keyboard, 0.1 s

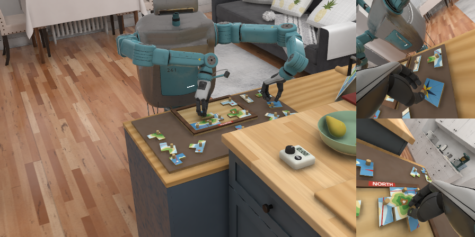R 56 911 1726, 0 100 0, -42 0 -91, 5, tips 15 35 125, 24 54 126, 6 56 125. L 368 909 1823, 0 100 0, 88 0 -48, 19, tips 16 -30 124, 24 -63 125, 7 -64 125. Base. Camera 968, -3 48 88, 100 6 0

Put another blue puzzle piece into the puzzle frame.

R> a1 f1 x4
